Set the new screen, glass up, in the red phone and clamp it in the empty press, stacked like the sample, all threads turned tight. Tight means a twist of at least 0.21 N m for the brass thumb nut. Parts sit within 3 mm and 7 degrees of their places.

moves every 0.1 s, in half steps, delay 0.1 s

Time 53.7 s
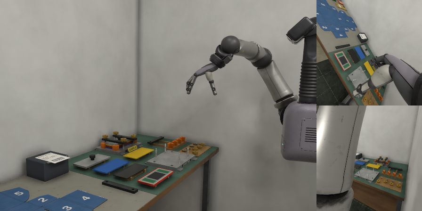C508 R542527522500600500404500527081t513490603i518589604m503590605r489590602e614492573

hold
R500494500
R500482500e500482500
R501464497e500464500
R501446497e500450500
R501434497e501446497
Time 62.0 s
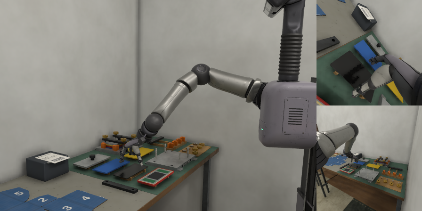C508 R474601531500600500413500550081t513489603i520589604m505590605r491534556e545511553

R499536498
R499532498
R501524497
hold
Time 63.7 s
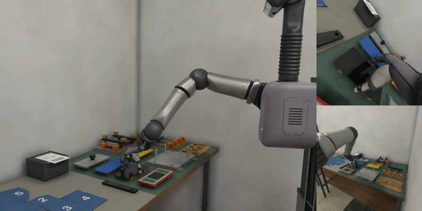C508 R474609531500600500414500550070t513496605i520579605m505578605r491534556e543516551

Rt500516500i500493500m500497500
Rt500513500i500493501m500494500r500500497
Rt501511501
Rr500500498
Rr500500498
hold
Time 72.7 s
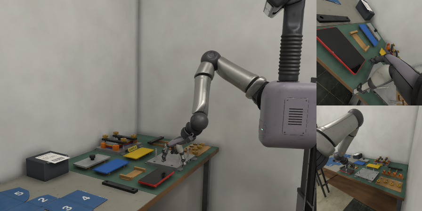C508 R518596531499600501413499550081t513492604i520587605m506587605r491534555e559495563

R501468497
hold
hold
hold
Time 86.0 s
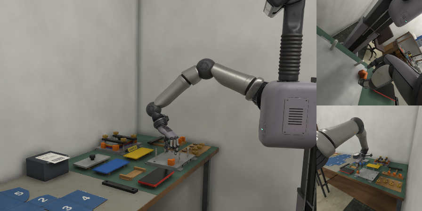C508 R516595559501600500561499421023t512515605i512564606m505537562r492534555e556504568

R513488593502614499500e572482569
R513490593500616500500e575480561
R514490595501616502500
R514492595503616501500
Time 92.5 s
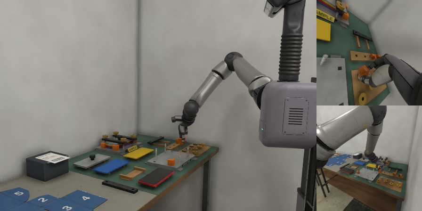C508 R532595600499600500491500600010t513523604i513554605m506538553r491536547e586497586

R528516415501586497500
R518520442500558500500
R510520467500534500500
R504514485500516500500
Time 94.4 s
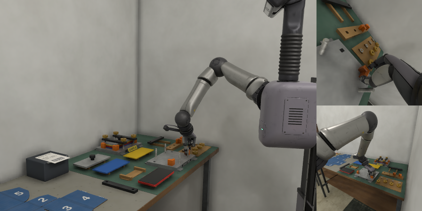C508 R537604584501600501549499587010t513523604i513554605m506538553r491536547e570503581

hold
hold
R499500498
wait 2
Rt500513496i502487496r500501500
Rt500505499i501495499r500501500
Rt500499500i500501500r500499500
Rt500498500i500502500r500499500
Rt500497500i500503500
Rt500496500i500504500
Rt500493500i500507500m500499504r500499504
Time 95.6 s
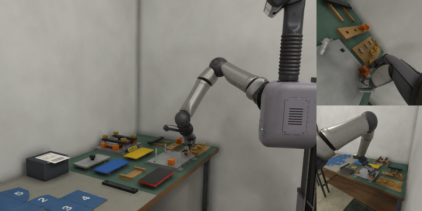C508 R537605584501600501549499587016t512520604i513558606m506538553r492535547e569504581

Rt500495500m500500505
Rm500500505r500499505
Rm500500505r500500505
Rm500499504r500500504
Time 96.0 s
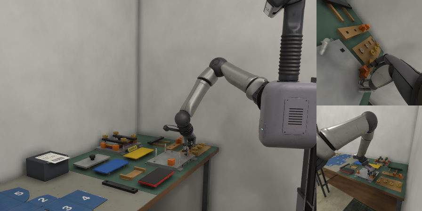C508 R537605584501600501549499587023t512515604i512564606m506537558r492534552e569504581

Rm500499503
R501496497
R501486497m500500501
R501474502
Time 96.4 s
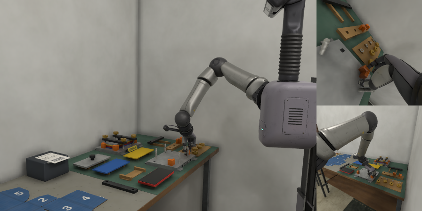C508 R537604584501600501549499587023t512515604i512564606m506536562r492534555e569504581

R496458521
R492450547
R484456588
R481470624498500501500
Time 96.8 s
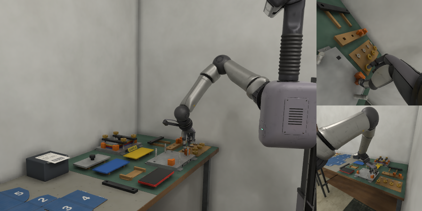C508 R536597591500600500549499587023t512515604i512564606m506536562r492534555e575500583

R475482651
R474492663
R472502663
R475510656
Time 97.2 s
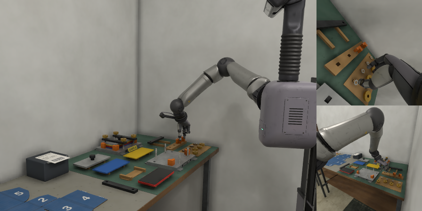C508 R531595618500600499549501587023t512515604i512564606m506536562r492534555e579505588

R480512627
R485510590
R491506550
hold
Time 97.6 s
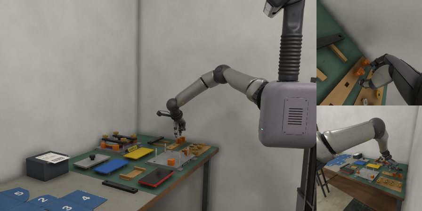C508 R529597635501600499549501587023t512515604i512564606m506537562r492534555e577512589

R500500504
hold
hold
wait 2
R501506497501502502500
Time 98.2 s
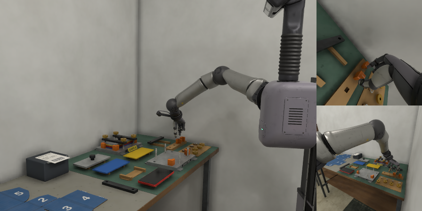C508 R528598637500600500549500587023t512515604i512564606m506537562r492534555e576513589

R500516496
R500528496
R501534497502502499500
R501530497
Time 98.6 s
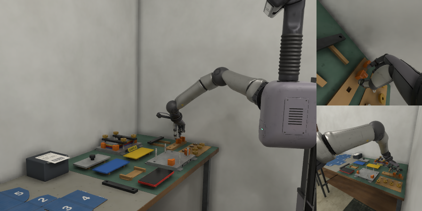C508 R528601636499600500550500587023t512515604i512564606m506536562r492534555e575515589

R501522497
hold
R501504497
hold
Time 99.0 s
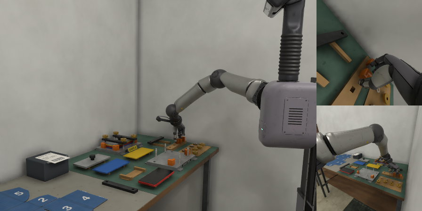C508 R528605636500600501550500587023t512515604i512564606m506536562r492534555e573517588

hold
hold
Rt500504500i500495500
Rt500505500i500494500
Rt500505500i500494500
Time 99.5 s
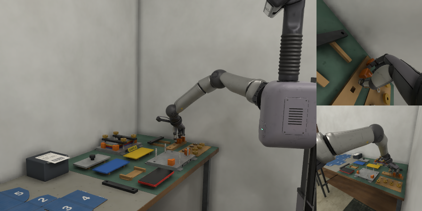C508 R528605636500600501550500587020t512516604i512562606m506536562r492534555e573517588

Rt500504500i500494500
Rt500504500i500494500
Rt500504500i500493500
Rt500504500i500498499
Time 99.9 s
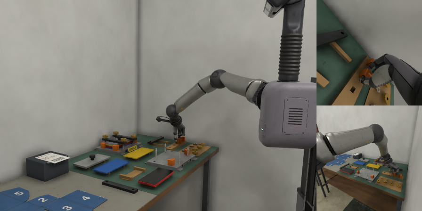C508 R528605636500600501550500587013t513521605i512556606m506537562r492534555e573517588

Rt500503499i501494498
Rt501510497i502487496m500500498r500500498
Rt501516495i503482494m500500497
Rt501517495i503482494r500500498
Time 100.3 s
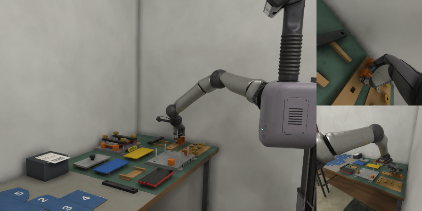C508 R528605636500600501550500587011t513522604i513554605m506537561r492534554e573517588

Ri503482494m500500497r500500498
Rt502517495r500500498
Rm500500497r500500498
Rr500500498
hold
Rm500500498r500500498
hold
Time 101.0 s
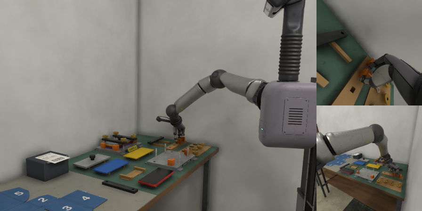C508 R528605636500600501550499587010t513522604i513553606m506537556r492534550e573517588

Rm500500498r500501498
R499496498
hold
Rm500501499r500501499
hold
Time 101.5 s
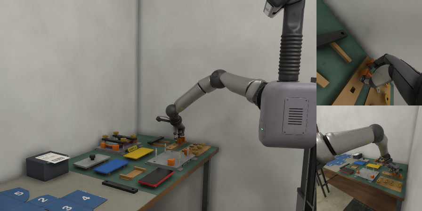C508 R528605636500600501550499587010t513522604i513553606m506537554r492535548e573517588

hold
R500492496
R500484496
R501472493
R498462486
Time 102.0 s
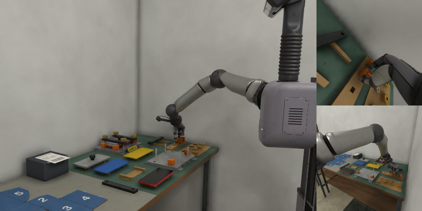C508 R528603636500600501550499587011t513522604i513554606m506538553r492536547e573516588

R492458462
R486460434
R478470400
R471478375
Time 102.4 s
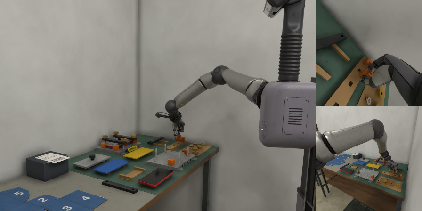C508 R527598631500600501550500587011t513522604i513553606m506538553r492536547e575512588

R466488360
R465498358
R469508371
R475516395500502500500
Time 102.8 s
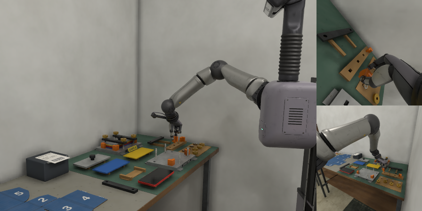C508 R521595609500600501550499587011t513522604i513553606m506538553r492536547e570506582

R484520430
R491518460
R498512481
hold
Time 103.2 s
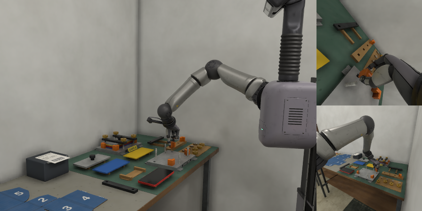C508 R517599595500600501551499586011t513522604i513553606m506538553r492536547e563507577

R501500497
hold
hold
hold
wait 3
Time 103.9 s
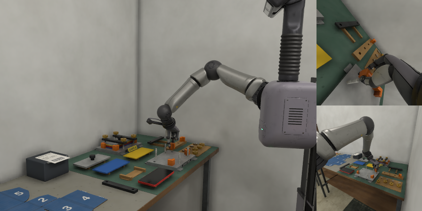C508 R517599595500600501551499586011t513522604i513553606m506538553r492536547e563507577

R502498499
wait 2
R502500499500498500500
R504504500
R504510500499498498500
R504516500499498498500
R502518499499498498500
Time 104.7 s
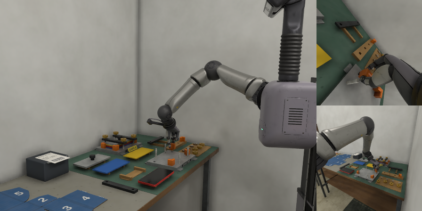C508 R518600595500600501550499587011t513522604i513553606m506538553r492536547e563507577

R501518497
R501514497
R501510497
hold
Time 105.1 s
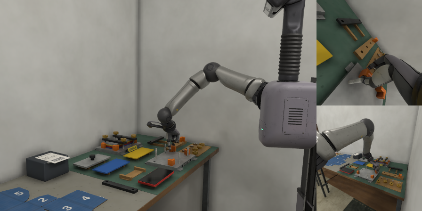C508 R518604595501600500549499587011t513522604i513553606m506538553r492536547e562510577

hold
hold
Rt501513497i502487496
Rt500504499i500495499
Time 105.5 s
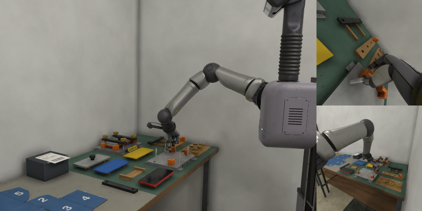C508 R518604595501600500549499587011t513522604i513553606m506538553r492536547e562510577

Rt500499500i500501500
Rt500498500i500502500
Rt500497500i500503500
Rt500496500i500504500
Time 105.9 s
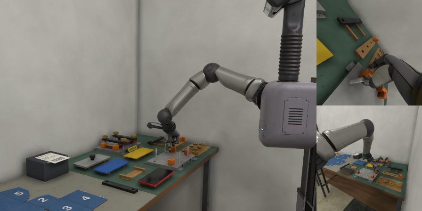C508 R518604595501600500549499587014t513520604i512556606m506538553r492536547e562510577

Rt500493500i500508500m500499504r500499504
Rt500496500m500499506
Rm499499506r500499505
Rm499500505r500499504
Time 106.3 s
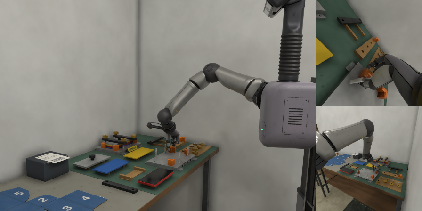C508 R518604595501600500549499587023t512515604i512563606m506537558r492535551e562510577

Rr500499504
Rm500500502
hold
Rm500500501
R502496499
R502488499
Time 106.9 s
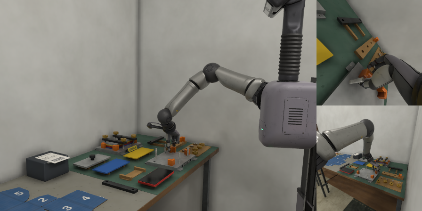C508 R518604595501600500549499587023t512515604i513564606m505536562r492534555e562510577

R503478501
R507464510
R511454526
R519454557
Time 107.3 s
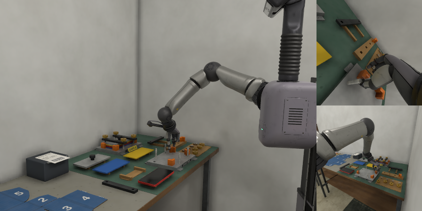C508 R518602596501600500549499587023t512515604i513564606m505536562r492534555e563508578

R528462588
R537476617
R543484632
R546492639
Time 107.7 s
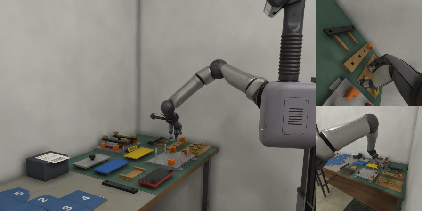C508 R522595609501600500549500587023t512515604i513564606m505536562r492534555e571506583

R546498639501498502500
R544506634
R540512625
R532512597
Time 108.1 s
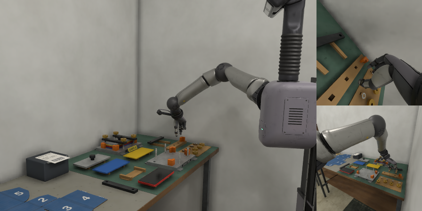C508 R530595633500600500549500587023t512515604i513564606m505536562r492534555e579510589

R524510568
R514504536
hold
hold
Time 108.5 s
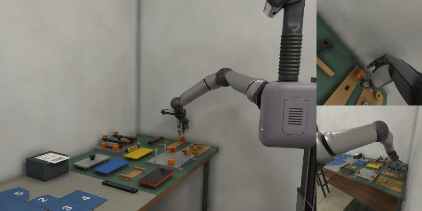C508 R535597647500600500548500587023t512515604i513564606m505536562r492534555e580516592

hold
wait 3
R499506498
R499518498500502500500
R498530496
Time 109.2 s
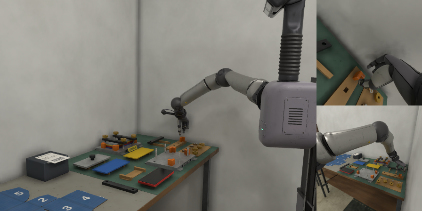C508 R535597647500600500548500587023t512515604i513564606m505536562r492534555e580516592

R498536496502504499500
R498532496
R501524497
hold
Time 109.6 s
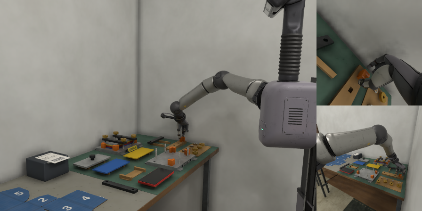C508 R534603647500600501550499587023t512515604i513564606m505536562r492534555e577519591

hold
hold
hold
Rt500505500i500493499
hold
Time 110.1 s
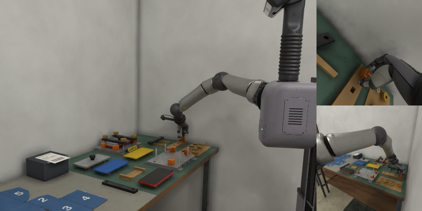C508 R534605647500600501550499586023t512515604i513564606m505536562r492534555e577520591

Rt500505500i500493500
Rt500504500i500495500
Rt500504500i500495500
Rt500504500i500494500
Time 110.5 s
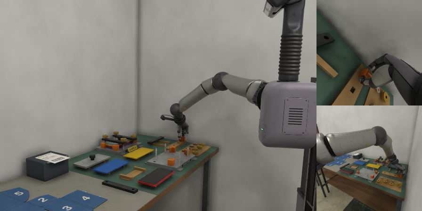C508 R534605647500600501550499587013t513520604i513556605m505536562r492534555e577520591

Rt500501500i500499500
Rt500506499i501493498m500500499r500500499
Rt501513496i502487495m500500497r500500497
Rt502517495i503483494
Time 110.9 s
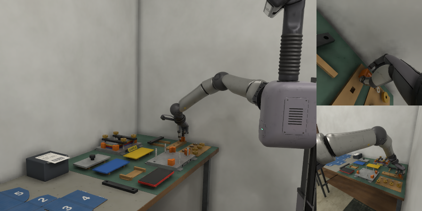C508 R534605647500600501550499587012t513521605i513555606m505536562r492534555e577520591

Rm500500497
Rt502517495m500500497r500500498
Ri502484494r500500498
Rm500500497r500500498
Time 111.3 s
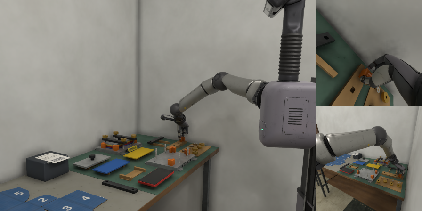C508 R534605647500600501550499586010t513522604i514554605m505537558r492534552e577520591

hold
Rm500500498r500500498
Rm500500498
R501492497
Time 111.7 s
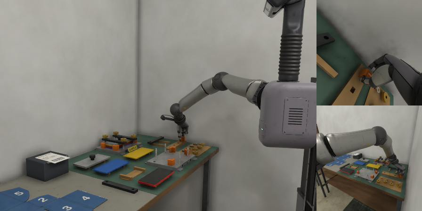C508 R534605647500600501550499587010t513522604i513553605m505537555r492534549e577520591

R501484497m500501498r500501498
R499470492500496500500
R495460483500492500500
R485454456500480500500
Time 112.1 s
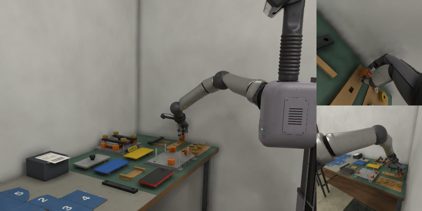C508 R534601646500600501548499587011t513522604i513553605m505538553r492535547e578517591

R475454428500466500500t501517495r500501500
R460458395500448500500e528438494
R452464372500436500500e523438488
R446468358500430500500
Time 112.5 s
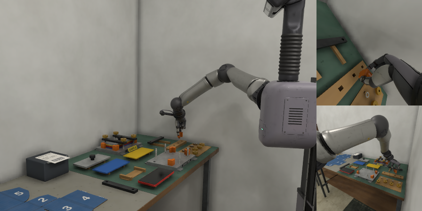C508 R529595634500600501529499596011t513522604i513553605m505538553r492536547e582511591

R445472352500428500500
R443472352498426501500
R443474352498426501500
R443474352500426500500
